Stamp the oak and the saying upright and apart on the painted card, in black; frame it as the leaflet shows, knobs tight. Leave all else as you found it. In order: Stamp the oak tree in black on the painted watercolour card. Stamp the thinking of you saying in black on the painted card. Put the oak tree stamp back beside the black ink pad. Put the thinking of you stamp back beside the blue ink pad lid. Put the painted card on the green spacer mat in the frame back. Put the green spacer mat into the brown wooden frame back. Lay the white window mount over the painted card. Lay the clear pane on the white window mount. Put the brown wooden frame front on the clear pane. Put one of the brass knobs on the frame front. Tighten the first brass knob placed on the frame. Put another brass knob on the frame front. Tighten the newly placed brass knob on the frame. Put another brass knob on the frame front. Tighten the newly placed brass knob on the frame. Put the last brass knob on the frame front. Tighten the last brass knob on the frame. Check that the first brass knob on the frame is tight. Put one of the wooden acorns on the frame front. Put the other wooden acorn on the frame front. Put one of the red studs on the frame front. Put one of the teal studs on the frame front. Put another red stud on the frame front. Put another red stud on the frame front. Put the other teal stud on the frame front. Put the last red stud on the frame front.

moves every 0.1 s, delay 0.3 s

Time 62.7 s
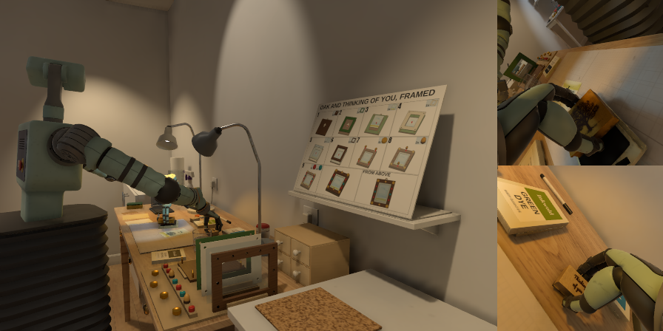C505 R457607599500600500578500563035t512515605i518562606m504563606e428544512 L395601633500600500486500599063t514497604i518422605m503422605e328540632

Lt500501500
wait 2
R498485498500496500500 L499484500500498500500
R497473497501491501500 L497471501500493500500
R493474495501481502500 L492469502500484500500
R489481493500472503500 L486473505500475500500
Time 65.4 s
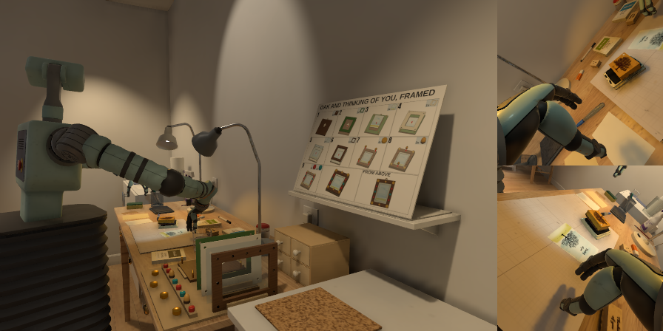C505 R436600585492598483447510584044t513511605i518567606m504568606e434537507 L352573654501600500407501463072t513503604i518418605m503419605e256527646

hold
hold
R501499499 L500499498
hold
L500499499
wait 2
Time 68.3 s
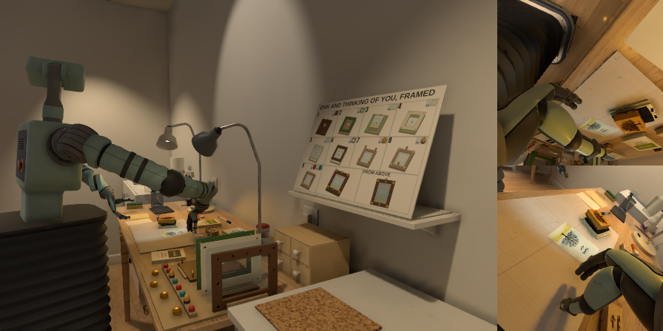C505 R436600585492598483447510584044t513511605i518567606m504568606e434537507 L355584613598518509514408536072t513503604i518418605m503419605e259523648

L491496476514523493500
L492497482509517494500e499499500
L494498488506511497500e499500500
L497498494503505499500
hold
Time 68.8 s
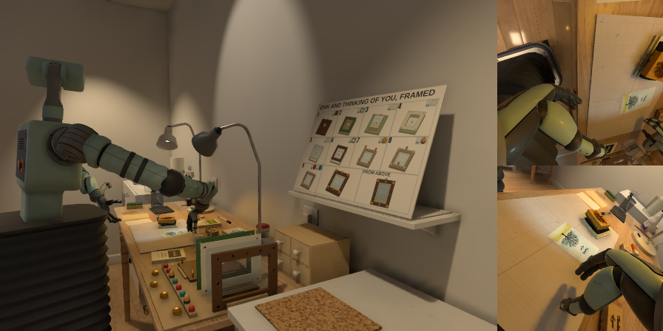C505 R436601585492598483447510584044t513511605i518567606m504568606e434537507 L349582597593509465509400500072t513503604i518418605m503419605e259521649

hold
Rt500501500
Rt513506500i501507499m500503500
Rt535525494i502526495m500515501
Rt545543481i503542485m500543494
Rt532557467i504543478m500549487
Rt506556461i503526483m500540483
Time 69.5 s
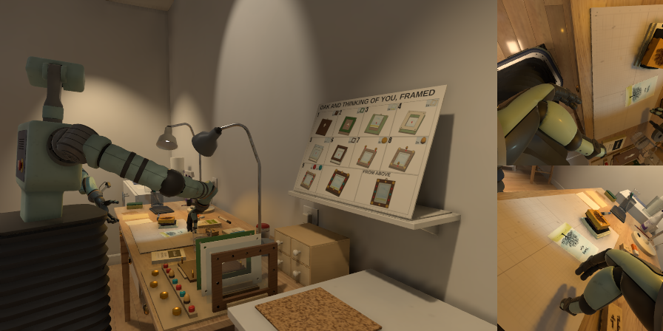C505 R436600585492598483447510584043t519514605i518571606m504569606e434537507 L349582596592509461508400497072t513503604i518418605m503419605e259521649

Rt489539473i502512490m500520487
Rt486521485i501506494m500509492
Rt491507497m500506494
R499500499t495502500 Lt500497500i500503500m500503500
R498507500t497501500m500503497 Lt500491500i500509500m500508500
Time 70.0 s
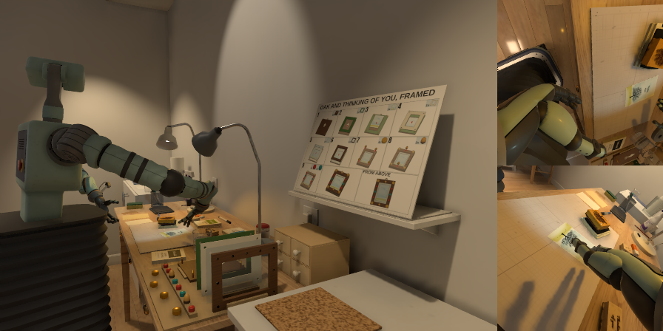C505 R436600585492598483447510584025t554583564i522617585m503623591e434537507 L349582596592509461508400497072t513503604i518418605m503419605e259521649

R497514500 Lt500488500i500512500m500512500
R498516499 Lt500488500i500512500m500512500
R499515499 Lt500488500i500512500m500512500
R500511499 Lt500489500i500512500m500512500
R498506498 Lt500490500i500510500m500510500
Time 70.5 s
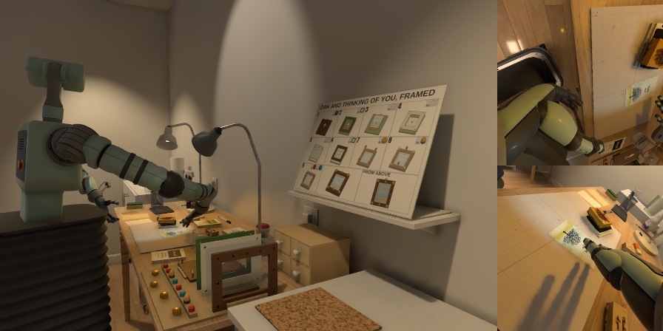C505 R435605585492598483447510584024t547587562i523620582m503628586e432540508 L349582596592509461508400497054t513494604i518428605m503428605e259521649

R493502494 Lt500492500i500505500m500506500
R487500489 Lt500497500i500503500m500503500
R480500484 Lt500501500i500501500
R475500480m501499502 Lt500496499i500505499m500503499
R474499479 Lt500498500i500501500m500501500
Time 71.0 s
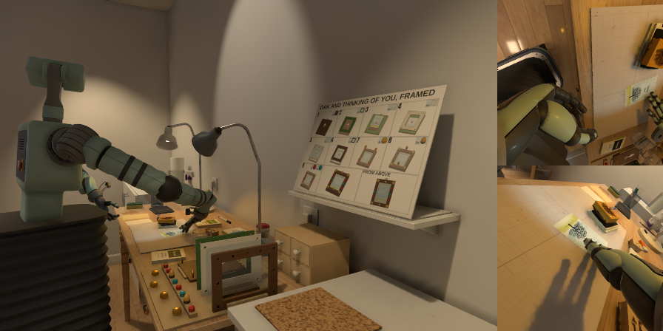C505 R433610584492598483447510584025t546587562i523620582m503630584e431542505 L349582596592509461508400497025t513480605i518442605m504442606e259521649

R474499479m501498503e503497479 L500500498t500496499i500502499m500502499
R473499479m501498502 L498507491t499500500i500498500m500499500
R473500479 L495514483t500501500
R473500478m501498502 L494520479
R473499479m501497504 L494524478
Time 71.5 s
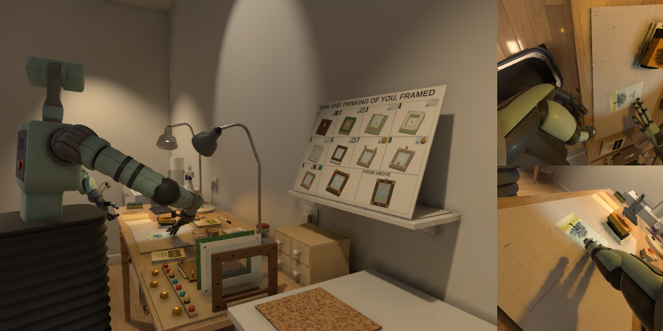C505 R420610573493598484448510585025t546587562i523620582m503631584e433541492 L349583595592509461508400497020t513477604i518445605m504444605e259523648

R473499479m501496504 L496527480
R473500479m501496504 L499529484
R473500479 L503530490500500500500
R474500480m501497504 L507530493
R478500483m501496504 L512522493
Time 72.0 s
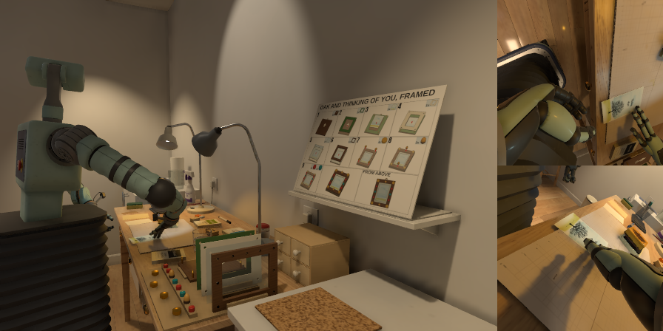C505 R405610562493598484448510585025t546587562i523620582m504629585e432541481 L346596585592509461508400497022t513478604i518443605m504443605e258540641

R484500487m501497504 L514511493
R491500492 L509504496
L503500498
hold
hold
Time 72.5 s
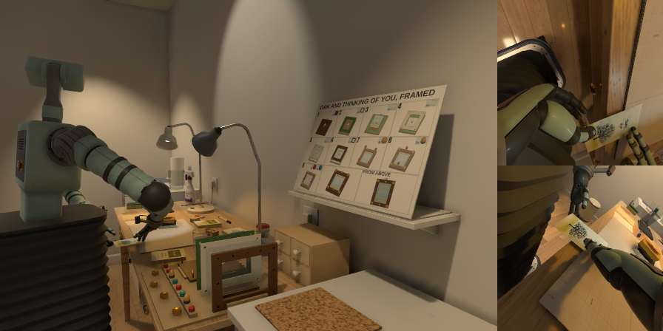C505 R394610553492598484448509585024t546587562i523620582m504629586e430542475 L352608581592508461508400497022t513478604i518443605m504443605e264549637

Rm500498503 L505500495500502500500
L511501491500503499500
Rm500497503 L513501491
Rm500495505 L512500492501501500500
L507499496
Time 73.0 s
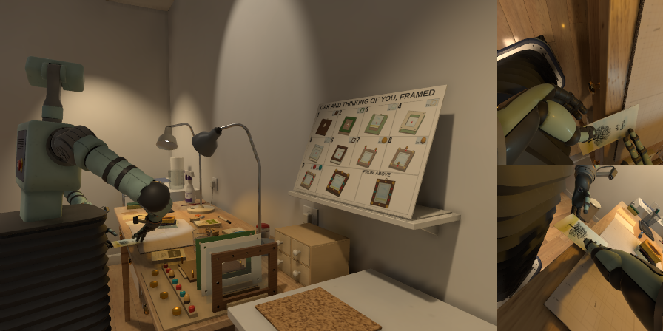C505 R393610553492598484448509585024t546587562i523620582m504629586e430542475 L354609579591508459508400497022t513478604i518443605m504443605e268551637

Rm500498502 L502499499
Rm500498502
hold
Lt500498500i500501500m500502500
Lt500496500i500503500m500504500
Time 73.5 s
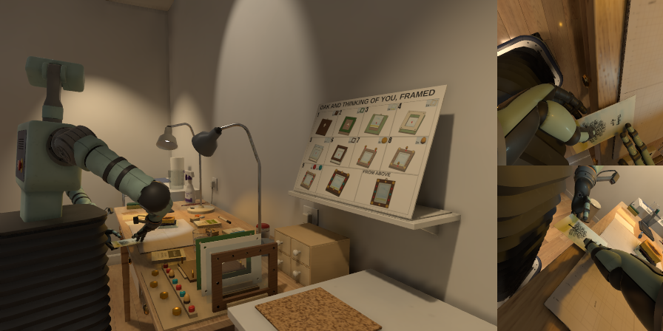C505 R393610553492598484447509585024t546587562i523620582m504629586e430542475 L358609577590508458507400496022t513478604i518443605m504443605e272553637

Lm500504500
Lt500496500i500503500m500505500
Lt500497500i500504500m500505500
Lt500497500m500505500
Lt500497500i500504500m500505500
Rm500497503 Lt499497500i500504500m500505500
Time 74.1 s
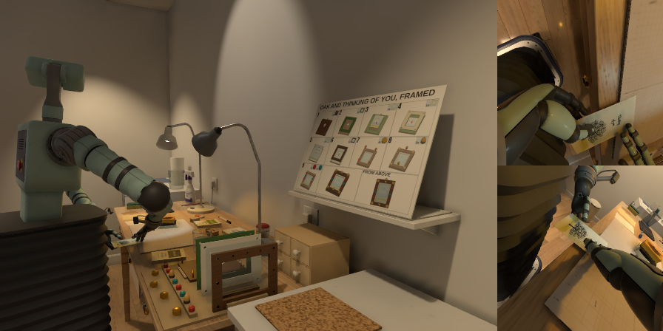C505 R393610553492598484447510585024t546587562i523620582m504629585e430542475 L358609577590508458507400496013t513473604i518447605m504449605e272553637

Lt499497500i500504500m500505500
Lt500496500i500504500m500505500
Lt500496500i500504500m500501500
Lt500496500i500504500m500499499
Lt500496500i500504500
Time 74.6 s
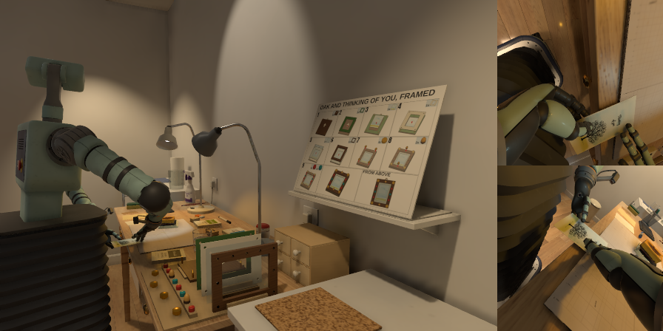C505 R393610553492598484447509585024t546587562i523620582m504629585e430542475 L358609577590508458507400496002t513469604i518453605m503456606e272553637

Lm500501500
Lt500497499i500502499m500503500
Lt501493497i499505497m500504499
Rm500497504 Lt501490496i499506497m500505498
Lm500504498
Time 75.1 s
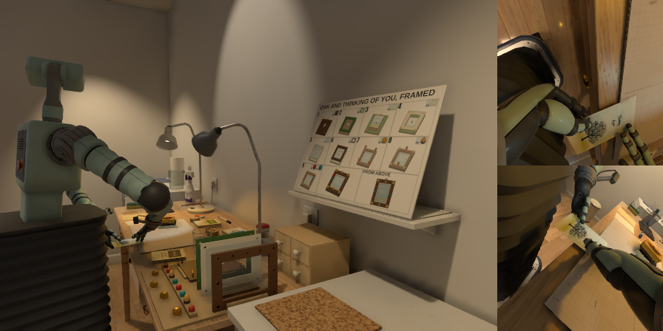C505 R393610553492598484447509585024t546587562i523620582m504629585e430542475 L358609577590508458507400496000t513466605i518456606m503455606e272553637

Li500507498m500505498
Rm500497503
L499499500
Li499506497m501504498
hold
hold
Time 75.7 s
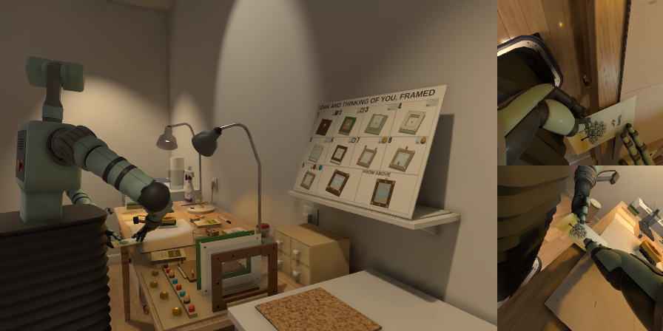C505 R393610553492598484447509585024t546587562i523620582m504629586e430542475 L358610577590508458507400496000t513466604i518457605m503457605e272553637

R501485500500503499500
R504470500500507499500
R514463502501515498500m500501499
R525462504503523497500m500502498 L499497500
R534466506504527497500 L499487500
R541471507504528496500 L499476501500499500500
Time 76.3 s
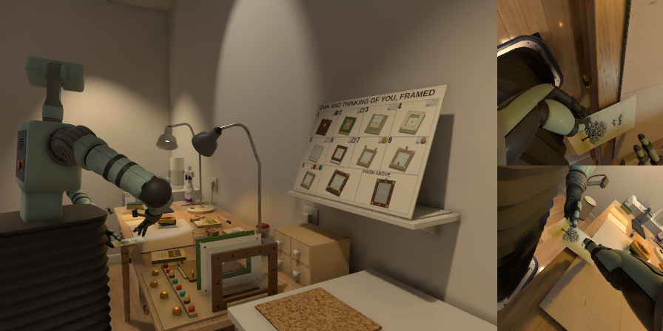C505 R396599554492599486459509591023t546587562i523620582m504627588e432536472 L358609577590508458507400496000t513466604i518457605m503457605e272553637

R543474508503528495500m500501499 L495469508500497500500e490485508
R543474508503528495500 L491467517500494500500
R542474508502528495500 L487472526499493500500
R540475507502527495500 L484478532499494499500
R534478506501523495500 L483481534500494499500
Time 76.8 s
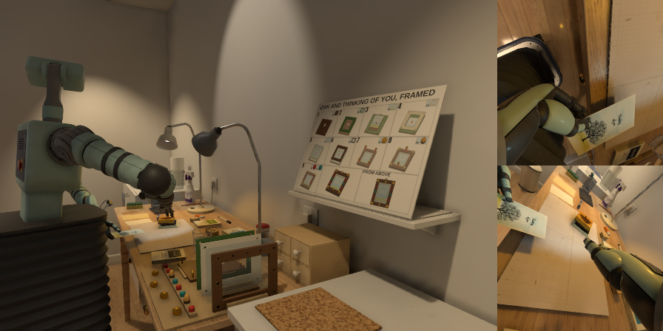C505 R418583558494600496511504599024t547587562i523620582m504629586e433527465 L356597581592509463508400496000t513466604i518457605m503457605e268546641

R526484505500517496500 L483483534500493499500
R515490503501509498500 L482484535500493499500
R504496500500503499500 L482484535500494500500
L483483534500494500500
L483483534500494499500
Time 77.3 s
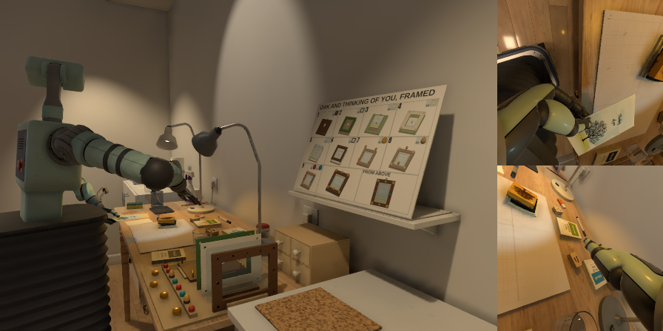C505 R435574561500600499546501589025t547587562i523620582m504629585e435524467 L347587600596508474508400498000t513466604i518457605m503457605e254527645

L483484534500494499500
L483484534500494500500
L486486530500495500500
L489489523501496499500
L493493513501498499500
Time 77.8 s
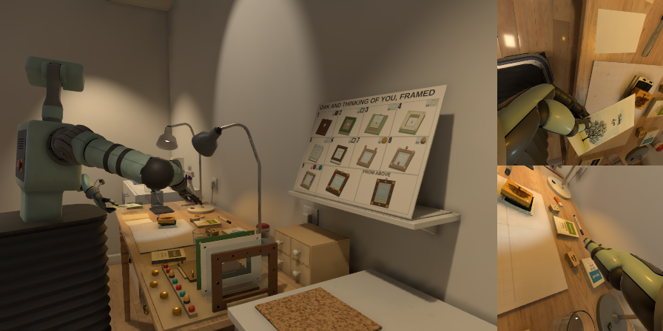C505 R435574561500600499547501588025t547587562i523620582m504629585e435524467 L338578620599509485509400499000t513466604i518457605m503457605e243505643

hold
Li499505498m500505497
hold
hold
Rt503498501i499499501
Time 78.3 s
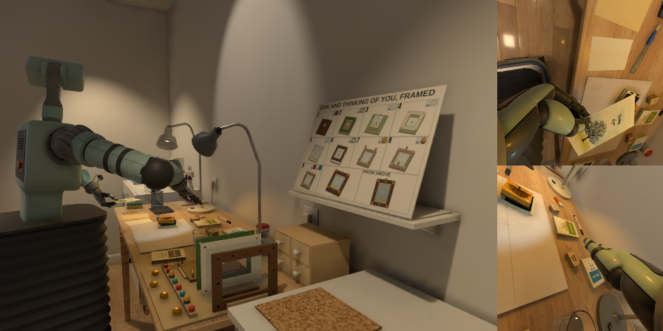C505 R435574561500600499547501588025t547587562i523620582m504629585e435524467 L335576627599508489508400499000t513466604i518457605m503457605e240500640

Rt516484510i498492509m500494506
Rt518460525i497485514m500482514
Rt501436538i496477518m500470517
Rt465422534i497477514m500470513
Rt454436520i498482510m500479507
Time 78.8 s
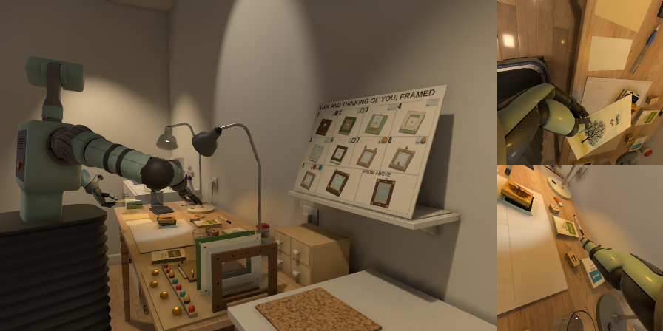C505 R435574561500600499547501588031t560574571i521614589m504623592e435524467 L335576627599508489508400499000t513466604i517456605m503458605e240500640

Rt462461506m500488503
Rt481480498
Rt491492498
Rt497507500i500497500m499489500
Rt500517502i500489503m499483501
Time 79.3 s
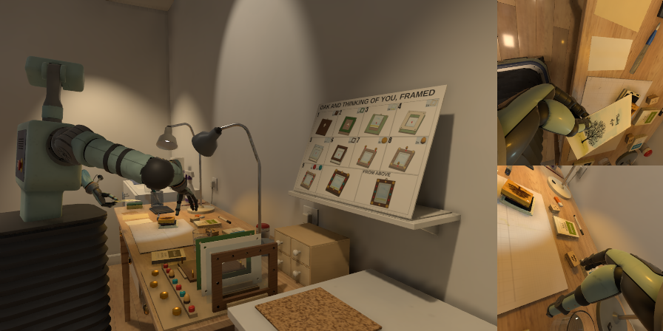C505 R435574561500600499547501588080t519493605i518589604m504591605e435524467 L335576627599508489508400499000t513466604i517456605m503458605e240500640

Rt502522502i501483503m499483500
Rt502522499i501483502m500486500
Rt502516499i500484501m500487500
Rt501510499i499487500m500488500
Ri499489499m500488500
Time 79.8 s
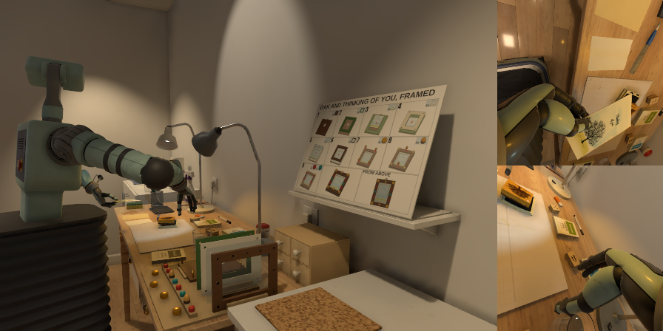C505 R435574561500600499547501588048t518511606i519573607m503572606e435524467 L335576627599508489508400499000t513466604i517456605m503458605e240500640

Rm500492499
Lt500490496m501504498
Ri500498499
Ri500498499
hold
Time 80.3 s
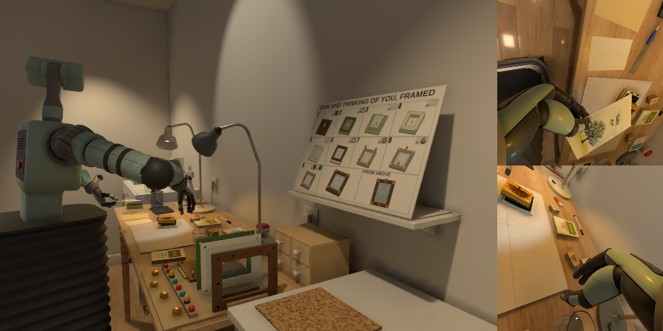C505 R435574561500600499547501588024t519521605i518558606m503557605e435524467 L335576627599508489508400499000t513466604i517456605m503458605e240500640

hold
B500496496
B498486483
R501499498501500500500 B496472466
R503500494 L503496494 B494459451
B492451442
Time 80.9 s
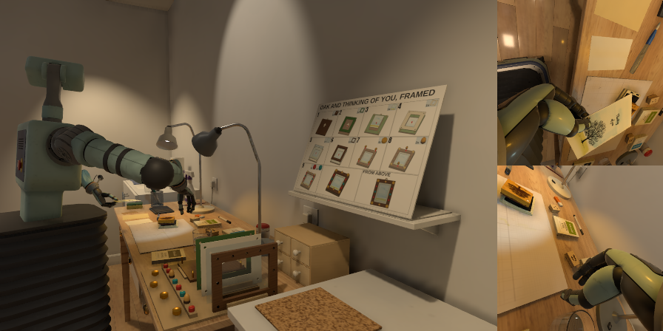C505 R436573559501600498548501588022t519521605i518556605m503556605e435524462 L336576626599508488508400499000t513465604i517456605m504458605e245500640

B492448439
B492451442
B493458450
B496471464
B498486482
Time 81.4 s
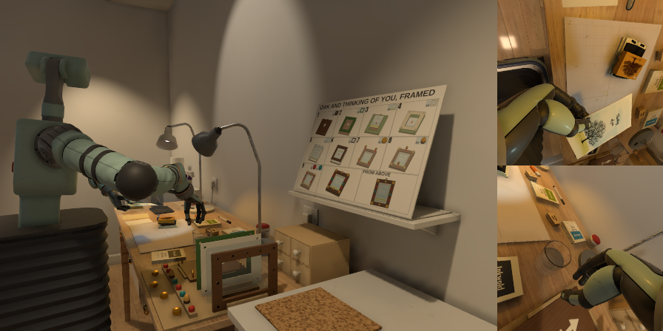C505 R454574511500600500565500576022t519521605i518556605m503556605e432524416 L370575597594509468508400496000t513465604i517456605m504458605e283500630

hold
hold
hold
hold
hold
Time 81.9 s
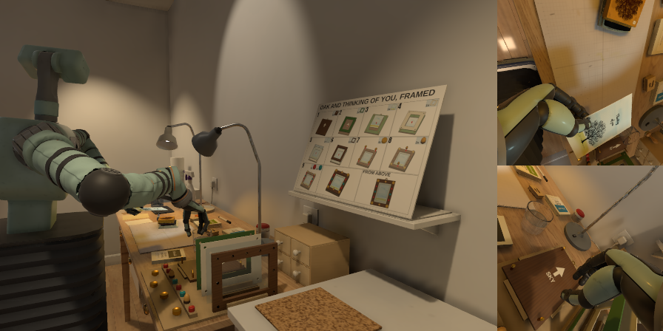C505 R456574491500600499571500570022t519521605i518556605m503556605e429525402 L381576584591508460507400496000t513465604i517456605m504458605e295500625

hold
hold
hold
hold
R498487500497490495500t495500500i500501500m500501500
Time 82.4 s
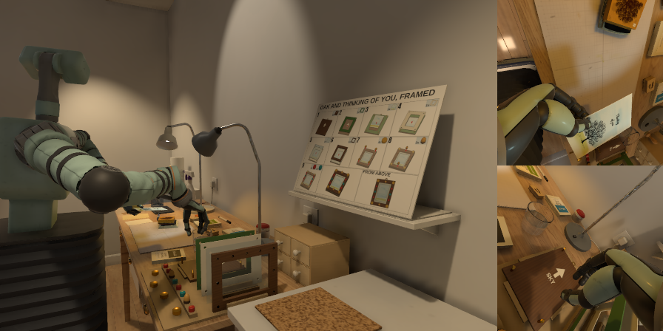C505 R457574491500600499571500570022t519521605i518556605m503556605e428524402 L381575584591508460507400496000t513465604i517456605m504458605e295500625

R498475499494480490500t494500500
R498472498493476489500
R500472497494476488500
R504475492496476487500
R508480486497476487500
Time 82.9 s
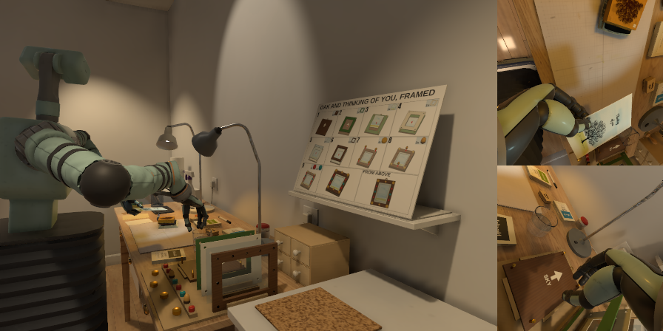C505 R457567491511599494556499583023t514522605i518557605m503557605e429518401 L381576584591508460507400496000t513465604i517456605m504458605e295500626

R511488480498476487500
R514495477499475487500 Lt499491497i500506498
R515499476501475487500
R515501476502476487500
R515502476503476486500e485493488
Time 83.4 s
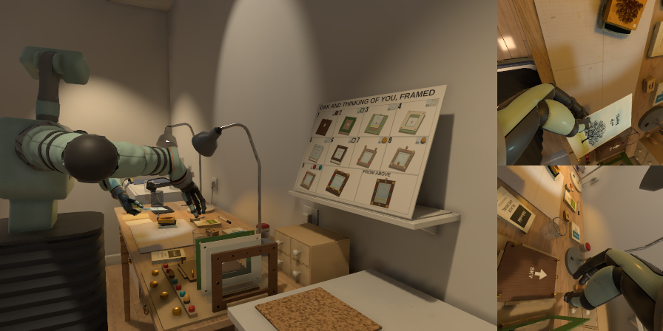C505 R461557485538593499511497599023t513522605i518557605m503557605e423505391 L381576585591508460507400496000t513465604i517456605m504458605e295500626

R515505478504476486500e487511490
R511512483505478487500e489530492
R506517489506479489500e491539495
R502512494504486493500e495529499
hold
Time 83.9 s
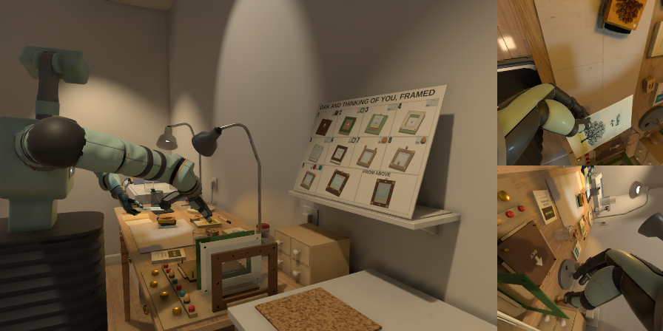C505 R471559473554580525465494593023t513522605i518557605m503557605e414507385 L381575585591508460507400496000t512466604i517457605m504458605e295500626

hold
hold
hold
R499506501
R499514502
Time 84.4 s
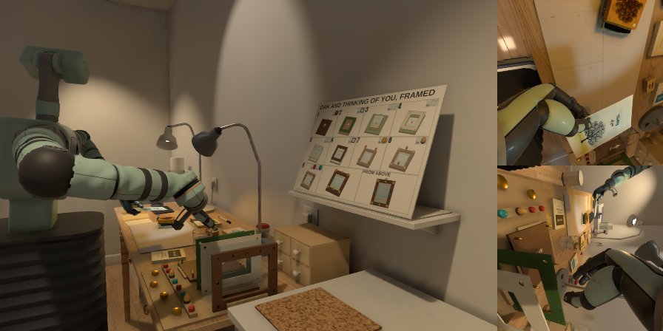C505 R472563471555574538449494586023t513522605i518557605m503557605e413514384 L381576584591508460507400496000t512466604i517457605m504458605e295500626

R499517501
R499518500
R498516500
R498512500
R499506500
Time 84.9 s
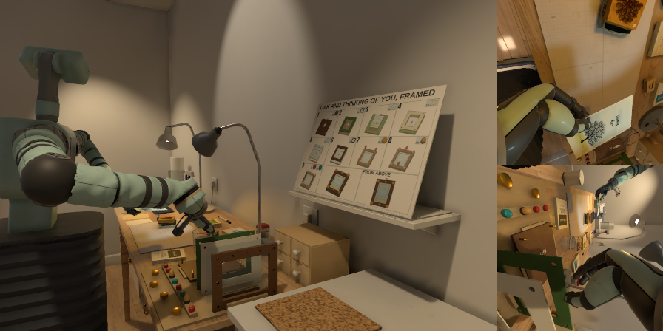C505 R472570472555574538450494586023t513522605i518557605m503557605e413520385 L381576584591508460507400496000t512466604i517457605m504458605e295500626

hold
hold
hold
Rt500506500i500494500m500495500
Lt501490496
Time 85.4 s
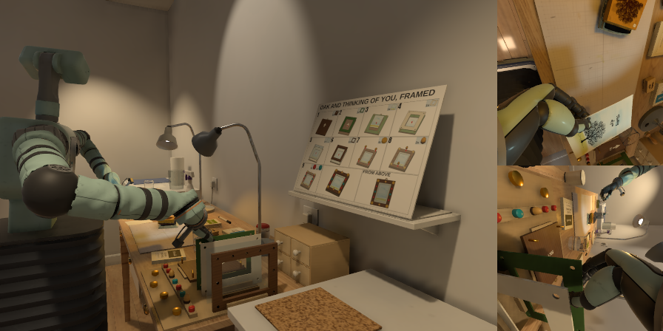C505 R472574472555574538450494586023t513522605i518557605m503557605e413523386 L381576584591508460507400496000t512466604i517457605m504458605e295500625

Rt500506500i500494500m500495500
Rt500506500i500494500m500495500
Rt500506500i500494500m500495500
Rt500506500i500494500m500495500
Rt500506500i500493500m500495500
Rt500505500m500495500
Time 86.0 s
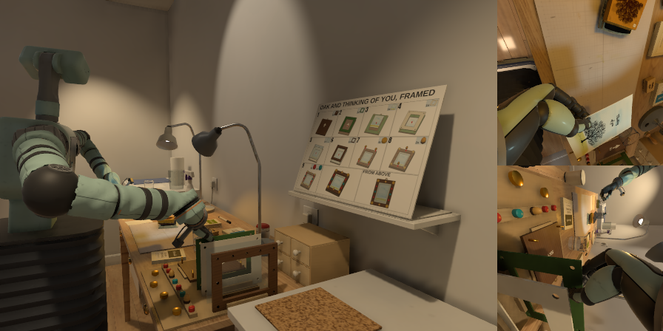C505 R472574472555574538450494586007t513530605i518549606m503550605e413523386 L381576584591508460507400496000t513466604i517457605m504458605e295500626

Rt500502499i500498499m500495500
Rt501514494i499491496m501497498
Rt503526488i498484493m501494496
Rt505534481i498479489m501491494
Rt504532482
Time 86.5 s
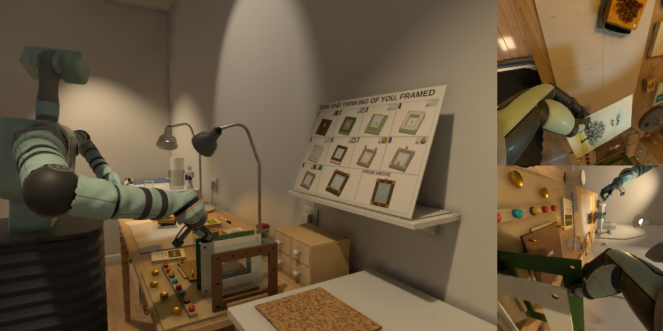C505 R472574472555574538450494586000t513533605i518544606m503545606e413522386 L381576584591508460507400496000t513466604i517457605m504458605e295500626

R499493499i496478488m501490494
R499482499
R499474500m500490494
R499471500e502480497
R499477500e502483498
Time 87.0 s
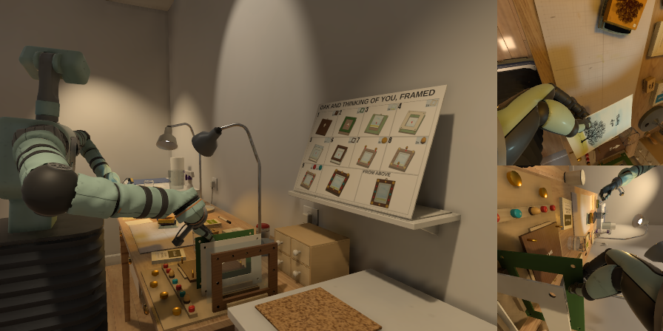C505 R472571472555574538450494586000t513535604i518544606m505545605e413520385 L381576584591508460507400496000t513466604i517457605m504458605e295500626

R499489500
hold
hold
R492497512493500496500
R484496525486501493500
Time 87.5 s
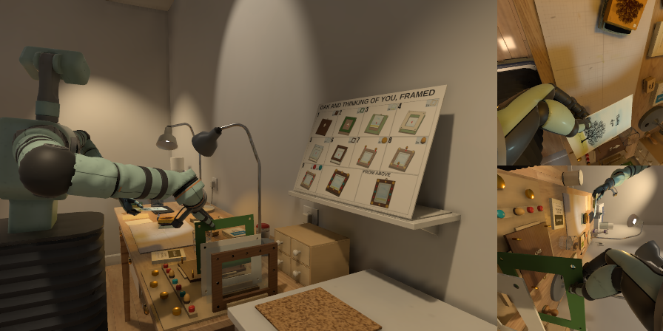C505 R472562472555574538450494586000t513535604i518544606m503545605e413513384 L381576584591508460507400496000t513466604i517457605m504458605e295500626

R480498530482501491500
R479503532480501490500
R481507532480502489500
R484509530480503488500
R484511528479502488500
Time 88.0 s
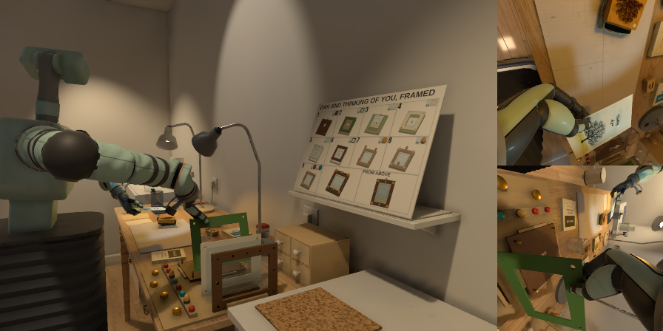C505 R464563484565574518451523584000t512535604i518544606m503545605e423509392 L381576585591508460507400496000t513466604i517457605m504458605e295500626

R484513527479502488500
R485515525479502488500
R485517524478501489500t506531483i497478488
R486519523478501489500
R487521521478501489500
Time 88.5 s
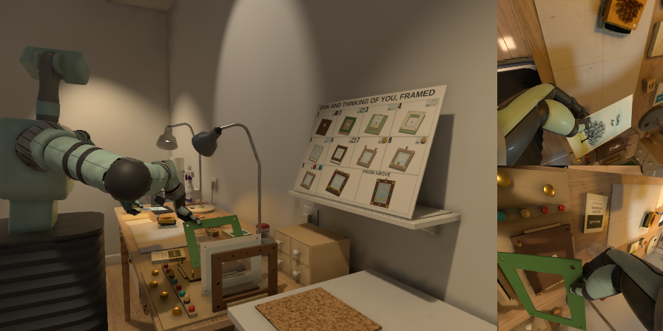C505 R457570499581557489464564568000t512535604i518544606m503545605e438524419 L381576584591508460507400496000t513466604i517457605m504458605e295500625

R487523518478501490500
R489524516479500490500
R491525513480500490500
R492523509483500491500
R495514504490500496500
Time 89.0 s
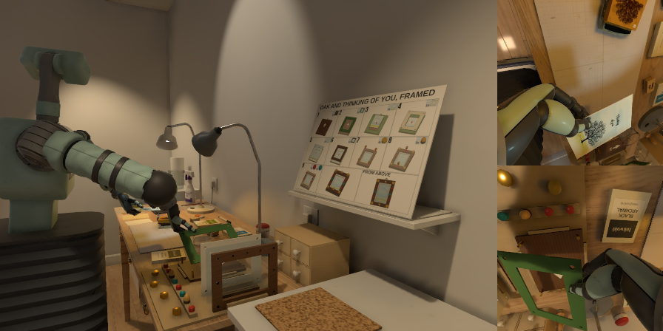C505 R451582511590530469482592536000t513535605i518544606m503545605e441533451 L381576585591508460507400496000t513466604i517457605m504458605e295500625

hold
hold
R499499498500500500500
hold
hold
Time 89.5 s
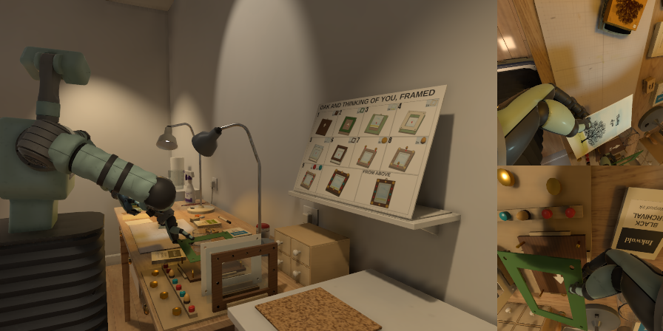C505 R449588513592517465490597520000t513535605i518544606m503545605e437537462 L381576585591508460507400496000t513466604i517457605m504458605e295500625

hold
hold
R500499498
R500500497
hold
hold
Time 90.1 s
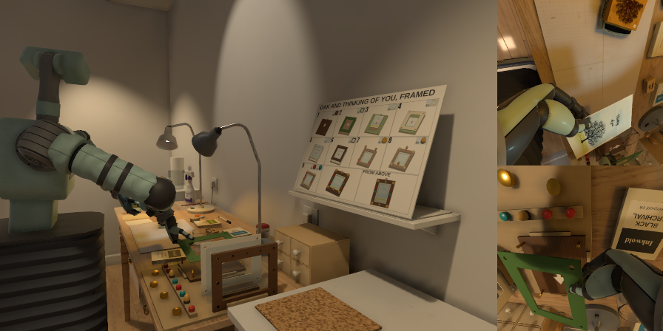C505 R449588514592516465490597520000t513535605i518544606m503545605e437538462 L381576585591508460507400496000t513466604i517457605m504458605e295500625

hold
R500505498502501502500
R500511497504502504500
R500513497503501503500
R500513498502500502500
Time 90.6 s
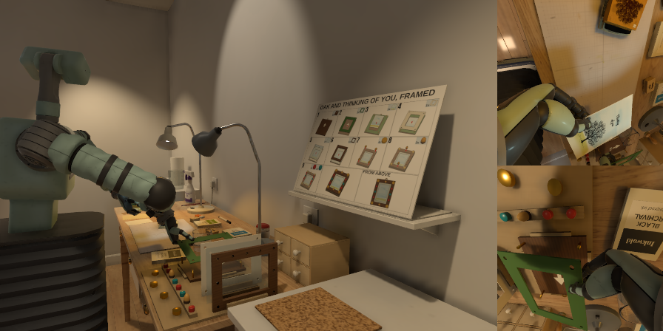C505 R449589513592518465489597521000t513535605i518544606m503545605e437538461 L381576585591508460507400496000t513466604i517457605m504458605e295500625

R500508498501500501500
R500501499 Lt500491497m500503499
hold
hold
hold
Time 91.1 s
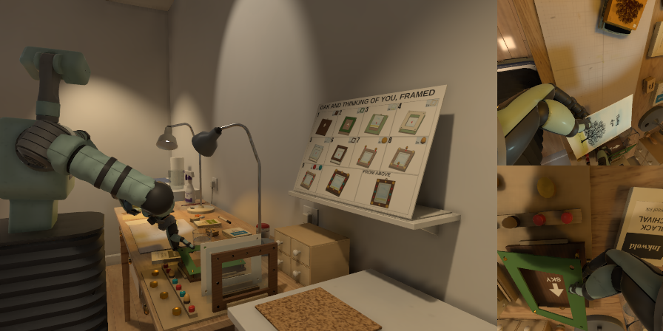C505 R449595512591522465486596524000t513535605i518544606m503545605e436540460 L381576585591508460507400496000t513466604i517457605m504457605e295500625

hold
Rt504524488i498482491m501493496
Rt501509497i499494498m501498499
Rt500499500i500501500m500501500
Rt500499500i500501500m500501500
Rt500498500i500502500m499502500
Ri500502500m500502500
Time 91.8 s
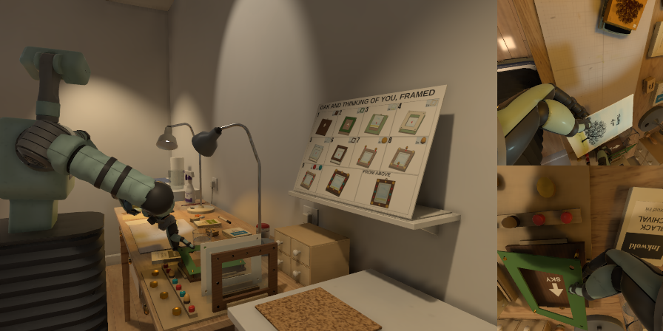C505 R449595513591522465486596524000t513535605i518545606m503546605e436540460 L381576585591508460507400496000t512466604i517457605m503457605e295500625

Rt500494499i500506499m500505500
Rt500489499i500511499m500511500
Rt500488499i500511499m500511500
Rt500492500m501507500
Ri500503500
